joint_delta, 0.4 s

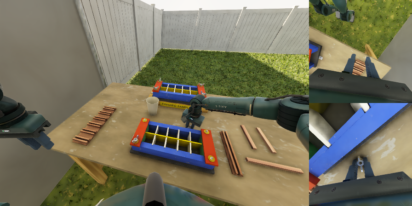R joints 86 35 -111 79 -89 66 84, 526 -216 13, 1 0 -100, 64 77 1, 18. L joints 120 92 -107 131 -82 101 -140, 298 369 215, -1 0 -100, -2 100 0, 30. Torso joints 456. Base. Head 0 38. Camera 116 0 533, 79 0 -62, 0 -100 0

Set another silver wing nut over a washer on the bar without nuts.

R512506503511504511502482 B500500500
